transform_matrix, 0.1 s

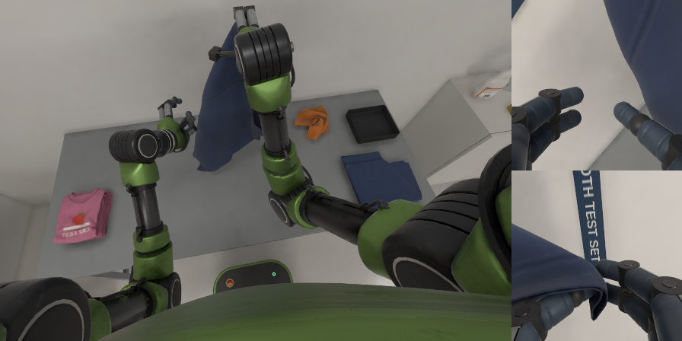R 628 -79 694, 100 0 -5, 5 0 100, 0, tips 0 -5 141, 12 8 145, -12 7 144. L 597 117 476, 95 -16 -28, -32 -55 -77, 28, tips 0 24 146, 12 -20 146, -12 -21 146. Base. Camera 96 -11 1027, 43 -8 -90, -18 -98 0
right matrix: 0.001 0.051 0.999 0.628 1.000 -0.004 0.000 -0.079 0.004 0.999 -0.051 0.694; gripper: 0.000; thumb: 0.000 -0.005 0.141; index: 0.012 0.008 0.145; middle: -0.012 0.007 0.144
left matrix: 0.030 -0.323 0.946 0.597 -0.819 -0.551 -0.162 0.117 0.573 -0.770 -0.281 0.476; gripper: 0.028; thumb: 0.000 0.024 0.146; index: 0.012 -0.020 0.146; middle: -0.012 -0.021 0.146
base: 0.000 0.000 0.000

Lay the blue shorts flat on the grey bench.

right matrix: 0.002 0.050 0.999 0.629 1.000 -0.005 -0.001 -0.080 0.005 0.999 -0.050 0.698; thumb: 0.000 0.013 0.131; index: 0.012 -0.009 0.137; middle: -0.012 -0.009 0.136
left matrix: 0.043 -0.330 0.943 0.594 -0.812 -0.562 -0.160 0.121 0.583 -0.758 -0.292 0.475; gripper: 0.037; thumb: 0.000 0.027 0.146; index: 0.012 -0.025 0.146; middle: -0.012 -0.025 0.146
